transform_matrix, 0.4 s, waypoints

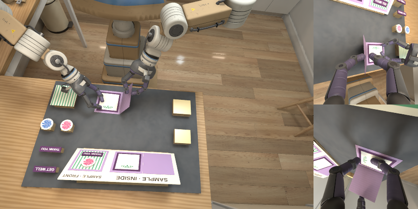R 487 -41 31, 29 53 -80, -94 0 -34, 24, tips 0 -21 146, 0 20 146. L 468 95 119, 41 -38 -83, -3 -91 41, 8, tips 0 16 146, 0 -8 144. Base. Camera 779 151 718, -40 7 -91, -4 99 10
right matrix: 0.180 -0.941 0.288 0.487 -0.846 0.002 0.534 -0.041 -0.502 -0.340 -0.795 0.031; gripper: 0.024; thumb: 0.000 -0.021 0.146; index: 0.000 0.020 0.146
left matrix: 0.910 -0.028 0.413 0.468 0.145 -0.913 -0.381 0.095 0.388 0.407 -0.827 0.119; gripper: 0.008; thumb: 0.000 0.016 0.146; index: 0.000 -0.008 0.144
base: 0.000 0.000 0.000

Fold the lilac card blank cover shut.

right matrix: 0.179 -0.940 0.292 0.488 -0.850 0.001 0.526 -0.042 -0.495 -0.342 -0.799 0.027; gripper: 0.033; index: 0.000 0.029 0.150
left matrix: 0.914 -0.021 0.405 0.467 0.245 -0.765 -0.595 0.047 0.322 0.643 -0.694 0.135; gripper: 0.013; index: 0.000 -0.015 0.147
base: 0.000 0.000 0.001
